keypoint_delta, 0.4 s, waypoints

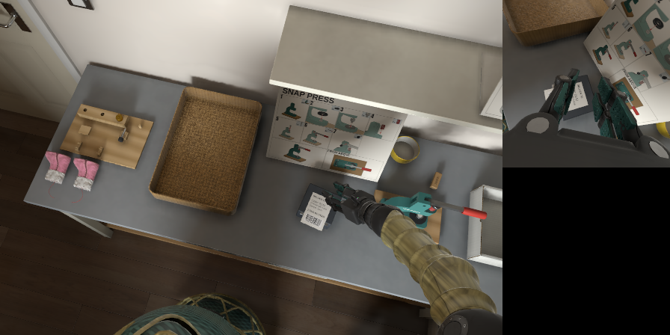R 269 1153 350, -40 74 54, 81 1 58, 35. Base. Camera 1370, 1 94 35, 100 -1 0

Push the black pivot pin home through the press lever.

R500500500 B500500630
